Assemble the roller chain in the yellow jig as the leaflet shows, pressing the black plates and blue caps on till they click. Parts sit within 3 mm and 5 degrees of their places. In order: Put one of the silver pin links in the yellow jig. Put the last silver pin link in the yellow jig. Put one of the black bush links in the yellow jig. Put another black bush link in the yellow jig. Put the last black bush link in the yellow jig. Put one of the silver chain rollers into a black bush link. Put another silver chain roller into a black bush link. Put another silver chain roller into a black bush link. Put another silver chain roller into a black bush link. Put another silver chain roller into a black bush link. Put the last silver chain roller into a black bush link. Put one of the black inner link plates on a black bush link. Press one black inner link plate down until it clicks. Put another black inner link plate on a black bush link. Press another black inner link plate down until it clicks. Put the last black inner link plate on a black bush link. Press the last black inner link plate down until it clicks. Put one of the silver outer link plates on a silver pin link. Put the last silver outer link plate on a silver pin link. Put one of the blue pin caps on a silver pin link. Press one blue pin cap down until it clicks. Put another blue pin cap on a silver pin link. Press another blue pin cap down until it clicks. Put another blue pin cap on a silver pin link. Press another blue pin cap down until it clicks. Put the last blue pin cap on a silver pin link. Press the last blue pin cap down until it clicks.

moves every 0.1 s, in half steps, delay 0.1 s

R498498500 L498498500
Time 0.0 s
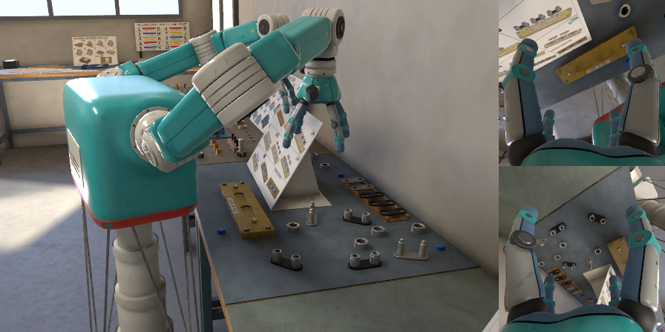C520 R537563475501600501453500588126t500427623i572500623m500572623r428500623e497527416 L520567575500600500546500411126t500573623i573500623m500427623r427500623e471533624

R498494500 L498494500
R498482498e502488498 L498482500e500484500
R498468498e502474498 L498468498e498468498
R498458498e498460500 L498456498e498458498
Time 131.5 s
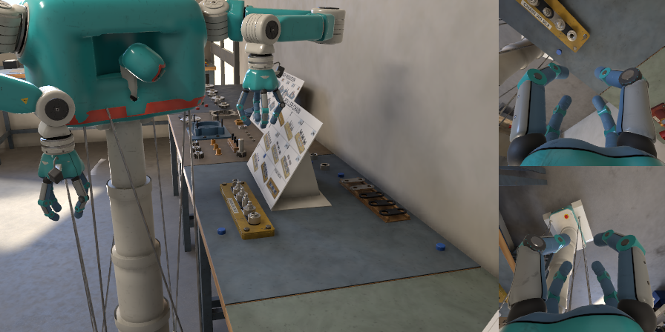C520 R411596463500600500413500549045t500471623i529500623m500529623r471500623e354512432 L510566525500600501599500514048t500531623i531500623m500470623r469500623e557514580

L496498500500550500500e502480498
L494498500500554502500e502474496
L496498500500560502500
L496498500500562500500e500480496
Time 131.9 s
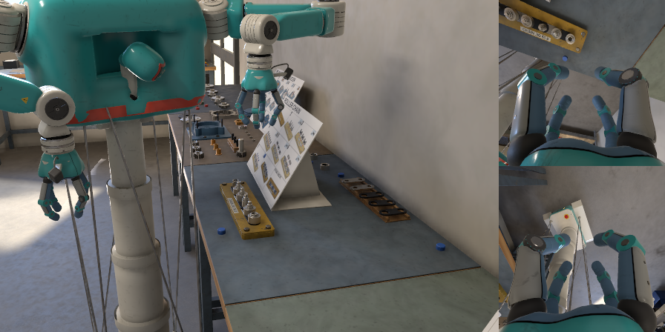C520 R411596464500600500413500549045t500471623i529500623m500529623r471500623e354512432 L509567524500600501597500475048t500531623i531500623m500470623r469500623e557509579

L496498502500566500500e498474494
L498498502500568500500e498472496
L498498502500568502500e498476498
L498496500500570502500e498476496
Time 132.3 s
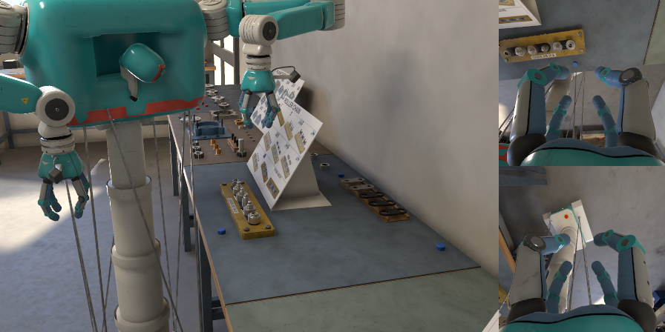C520 R411596463500600500413500549045t500471623i529500623m500529623r471500623e354512432 L509567524500600501573500431048t500531623i531500623m500470623r469500623e556505577

L500498502500570500500e496476494
L500498502500570500500e496476496
L500496502500570502500e496474500
L502496502498568502500e496474502
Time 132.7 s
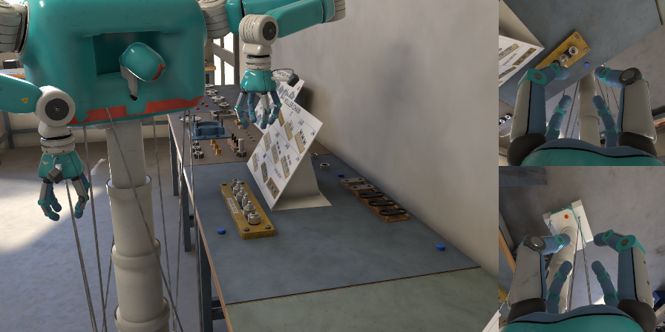C520 R411596464500600500413500549045t500471623i529500623m500529623r471500623e354512432 L509567524500600501528501404048t500531623i531500623m500470623r469500623e556499577

L502496502498564502500e498476504
L502496504500560500500e498478502
L502498502500558500500e496482498
L502496502500554500500e498480502
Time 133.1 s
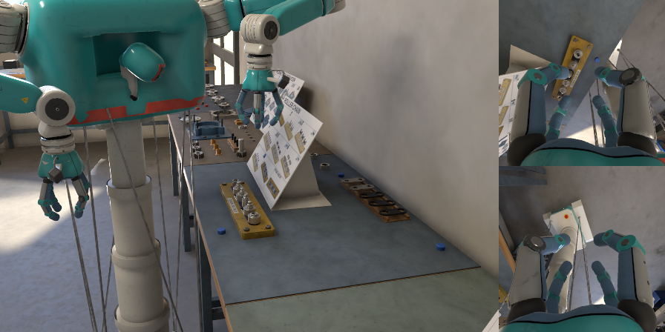C520 R411596464500600500413500549045t500471623i529500623m500529623r471500623e354512432 L509567525500600501480501402048t500531623i531500623m500470623r469500623e555494577

L504496502498550500500e496480502
L502496502498544502500
L502496502500540502500e498488502
L502498502500534500500
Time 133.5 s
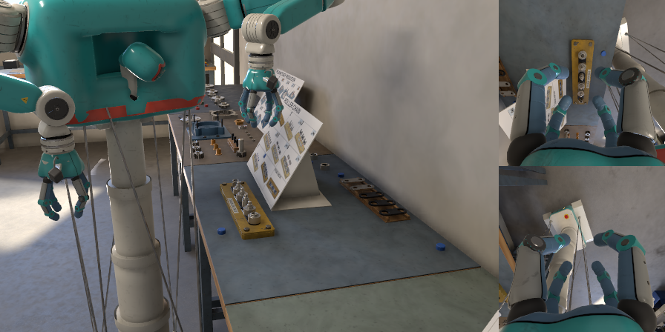C520 R411596464500600500413500549045t500471623i529500623m500529623r471500623e354512432 L510566525500600500447500415048t500531623i531500623m500470623r469500623e554490577

L502498502500528500500e496488500
L500498502500520500500
L500496502498514500500
L500496502498508500500
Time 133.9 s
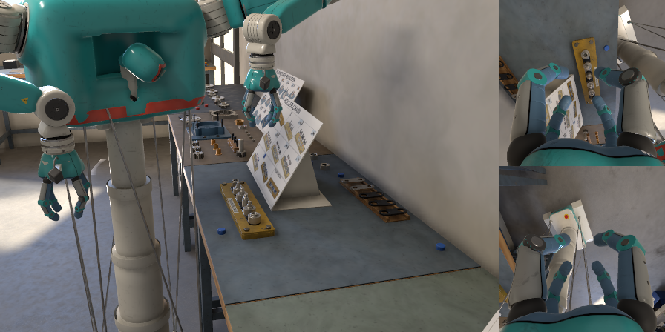C520 R411596463500600500413500549045t500471623i529500623m500529623r471500623e354512432 L511566525500600500431500427048t500531623i531500623m500470623r469500623e553488577

hold
hold
hold
B501500507
B503500519
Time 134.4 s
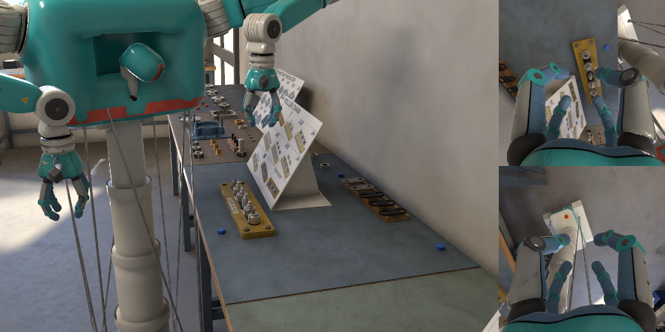C520 R411596463500600500413500549045t500471623i529500623m500529623r471500623e354512432 L511566525500600500430500429048t500531623i531500623m500470623r469500623e554488578

L500498502 B505500536
R502498502 B507501550
L502498502 B508503560
B509504566
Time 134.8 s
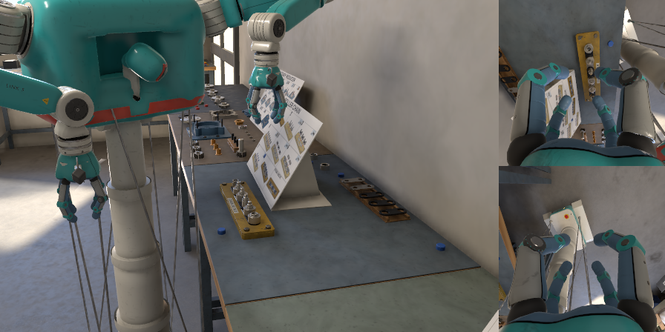C520 R423596461500600500408500539045t500471623i529500623m500529623r471500623e366512425 L514566533500600500438500421048t500531623i531500623m500470623r469500623e552488588

B510506569
R500498500 B511508566
B510510557
B509512547
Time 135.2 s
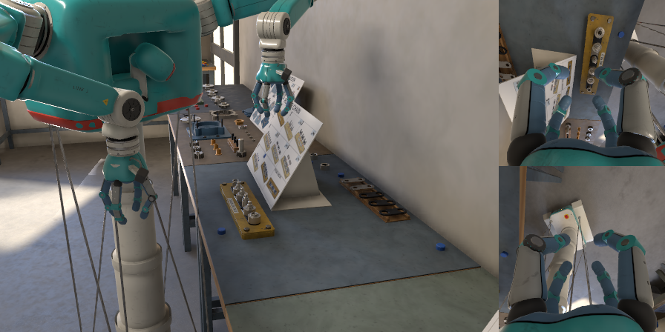C520 R446596460500600500401500517045t500471623i529500623m500529623r471500623e399512412 L519566551500600500458500409048t500531623i531500623m500470623r469500623e543488613

B508514538
B506516525
B504518512
R497496501
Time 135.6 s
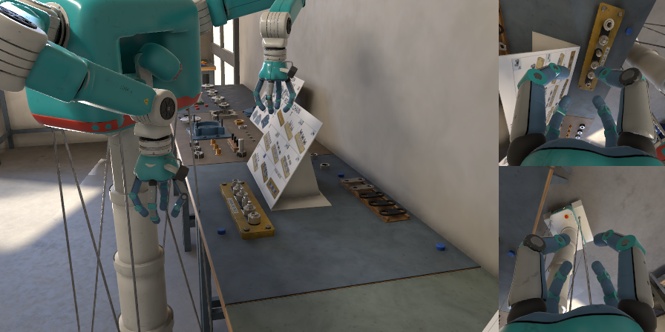C520 R459596461500600500400500506045t500471623i529500623m500529623r471500623e420512407 L521566560500600500469500405048t500531623i531500623m500470623r469500623e535488626

hold
R494496503
hold
hold
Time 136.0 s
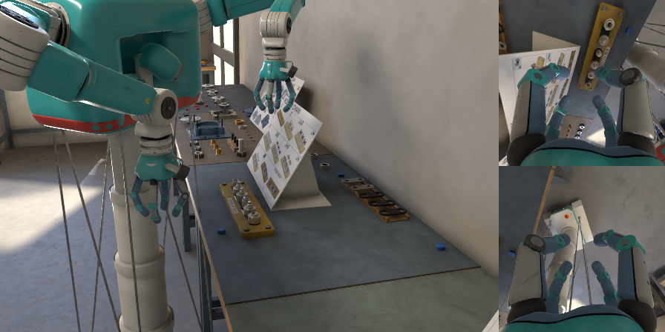C520 R459596461500600500400500506045t500471623i529500623m500529623r471500623e421512407 L520566560500600500469500405048t500531623i531500623m500470623r469500623e536488626

hold
hold
hold
L523506494500486500500 B500500500
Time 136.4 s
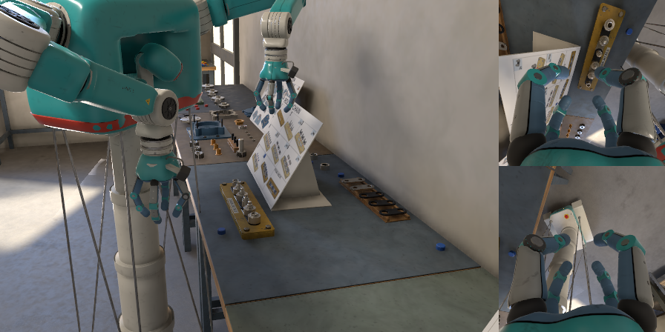C520 R459596460500600500400500506045t500471623i529500623m500529623r471500623e422512407 L521566560500600500469500405048t500531623i531500623m500470623r469500623e536488626

L555518486500472500500
L581526480500460500500
L593530475500454500500
L598532473501450498500
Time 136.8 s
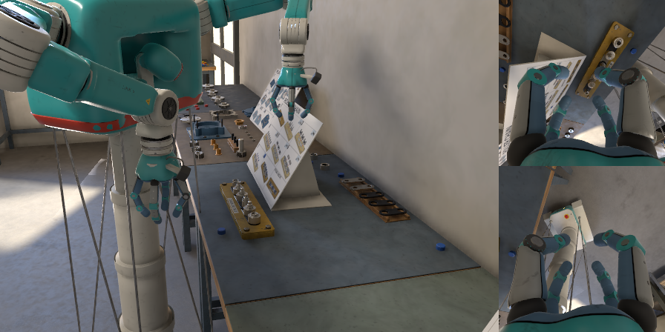C520 R459596460500600500400500506045t500471623i529500623m500529623r471500623e422512407 L535571556500600500491500400048t500531623i531500623m500470623r469500623e537491625

L600532474501450498500e513524464
L600532474499450497500e512524457
L600532474499450497500
L600534479501448498500
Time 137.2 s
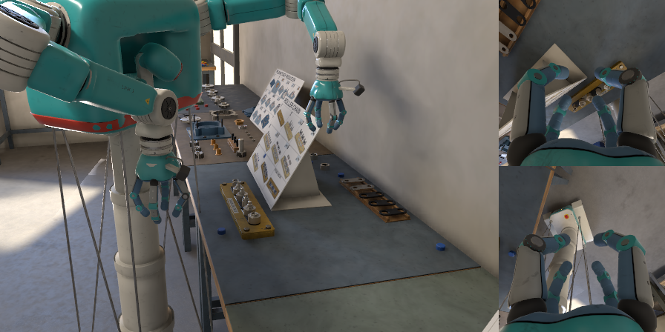C520 R459596460500600500400500506045t500471623i529500623m500529623r471500623e421512407 L557579550500600500529500404048t500531623i531500623m500470623r469500623e540497617

L598534487501444498500
L585538511499440497500
L567540540499436497500
L540538574499438497500
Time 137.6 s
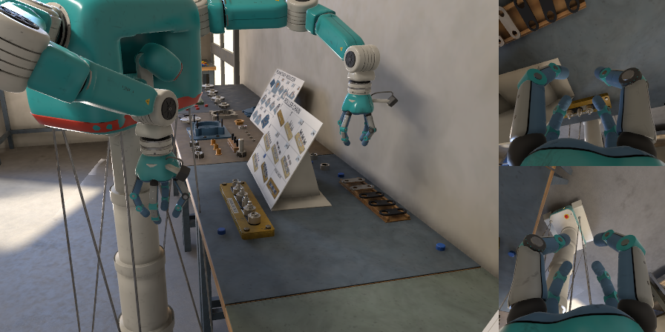C520 R459596460500600500400500506045t500471623i529500623m500529623r471500623e421512407 L577587550500600500567500426048t500531623i531500623m500470623r469500623e542506608

L514536596498442499500
L500534605500446500500
L493532605500450500500
L493530605501450498500
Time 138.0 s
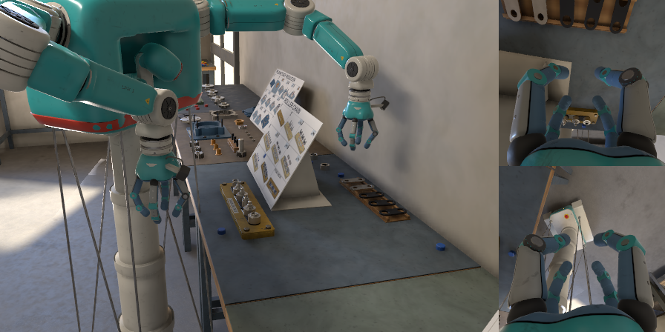C520 R459596461500600500400500506045t500471623i529500623m500529623r471500623e421512407 L580596571500600500592500462048t500531623i531500623m500470623r469500623e540509619

L493530605501450498500e482498563
L492532607500450500500e479500559
L492532607500450500500e476500557
L492532607500450500500e477502551
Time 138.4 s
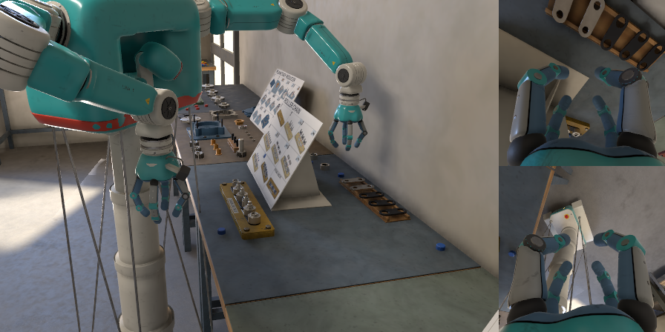C520 R459596460500600500400500506045t500471623i529500623m500529623r471500623e421512407 L578603594500600500600500499048t500531623i531500623m500470623r469500623e536508634

L494530604500450500500e476506548
L493532605500450500500e476510544
L493532605500450500500
L493530605500448500500
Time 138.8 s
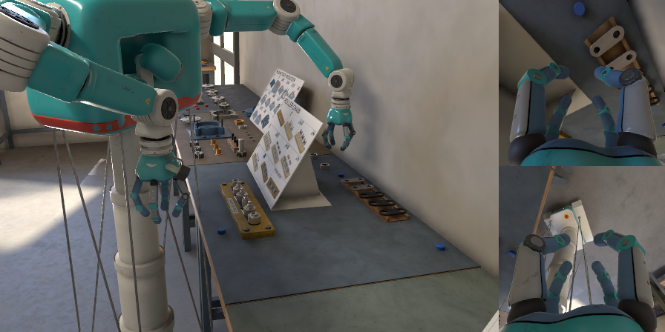C520 R459596460500600500400500506045t500471623i529500623m500529623r471500623e421512407 L577611617500600500593500537048t500531623i531500623m500470623r469500623e531510645

L493532605500450500500
L493534605501450498500
L493538601501452498500
L493548589500458500500
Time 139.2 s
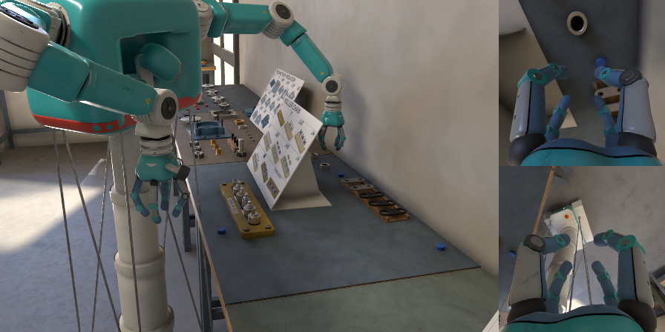C520 R459596461500600500400500506045t500471623i529500623m500529623r471500623e421512407 L575619640500600500572500569048t500531623i531500623m500470623r469500623e526513652

L495558572500466500500
L497560548500476500500
L498554524500488500500
L498532508
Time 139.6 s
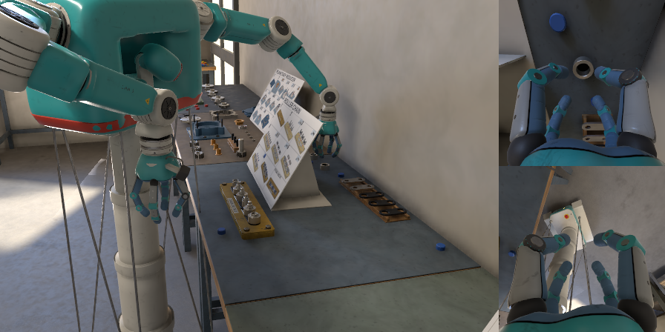C520 R459596461500600500400500506045t500471623i529500623m500529623r471500623e421512407 L574632654500600500554501584048t500531623i531500623m500470623r469500623e524525652

hold
L500498500501500498500
hold
hold
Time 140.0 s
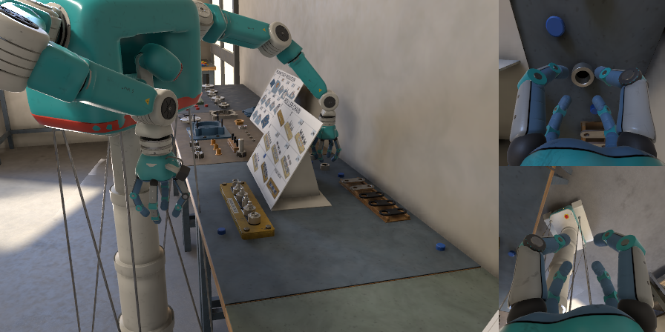C520 R459596460500600500400500506045t500471623i529500623m500529623r471500623e421512407 L574635655500600500554500584048t500531623i531500623m500470623r469500623e524529651

L498512499
L498528499
L499534502
L499532502
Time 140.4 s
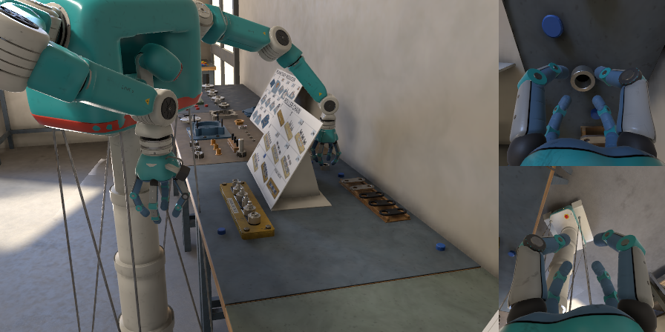C520 R459596461500600500400500506045t500471623i529500623m500529623r471500623e421512407 L574639654500600500554500584048t500531623i531500623m500470623r469500623e524532649

L498520499
hold
hold
Lt500496500i496500500m500504500r504500500
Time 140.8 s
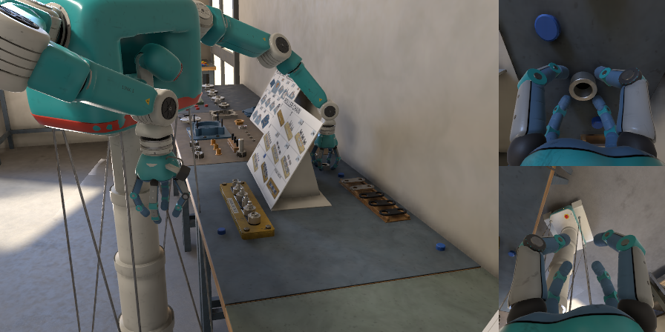C520 R459596461500600500400500506045t500471623i529500623m500529623r471500623e421512407 L574643654500600500554500584048t500531623i531500623m500470623r469500623e524538647

Lt500491500i491500500m500508500r509500500
L499498502t500495499i492500498m500508498r508500498
Lt500498500i497500500m500503500r503500500
Lt500495500i495500500m500505500r505500500
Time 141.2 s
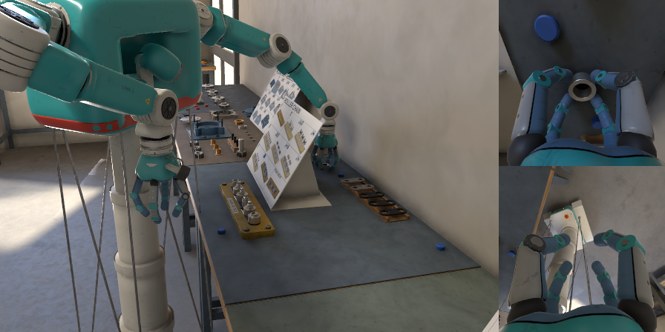C520 R459596461500600500400500506045t500471623i529500623m500529623r471500623e421512407 L574643655500600500554500584035t500524623i524500623m500476623r476500623e524538647

Lt500494499i493500498m500507498r508500498
Lt500488495i483500493m500517493r517500493
Lt500484491i477500487m500523487r523500487
Li478500488m500522488
